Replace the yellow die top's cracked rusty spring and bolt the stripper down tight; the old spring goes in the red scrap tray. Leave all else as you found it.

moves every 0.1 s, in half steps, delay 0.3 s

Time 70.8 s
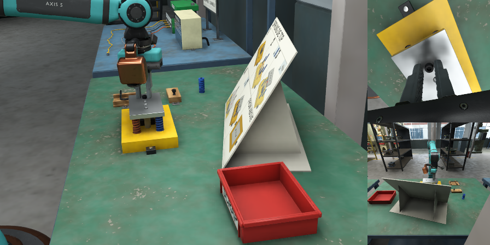C522 R466593528500600500594500467019

R497498500501598501500
R498498499500554500500
hold
hold
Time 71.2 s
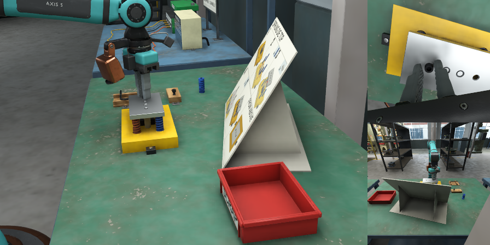C522 R466593528500600500544500410019

R497498501
hold
R497498501500474500481
R498498499500430500500
R497498501500388500500
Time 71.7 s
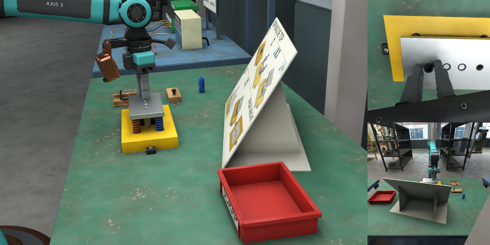C522 R466593528500600500536500407019

R497498501500364500500
R497498500500358500500
R497498500500356500500
R498498501500356500500
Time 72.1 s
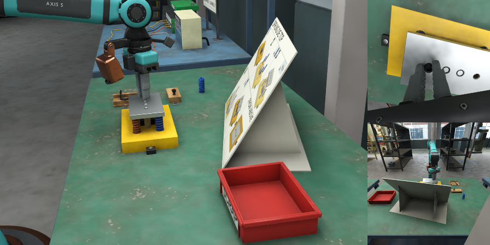C522 R466593528500600500570500429013

R498498501500356500500
R496498500500356500500
R498498502500356500500
R497498501500356500500
